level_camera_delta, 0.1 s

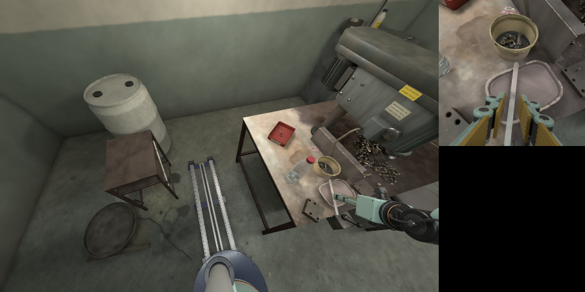R 611 749 198, 10 88 46, 98 0 -22, 26. Base. Camera 840, 0 83 56, 100 0 0

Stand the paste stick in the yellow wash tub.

R502511503500500500500 B500500500
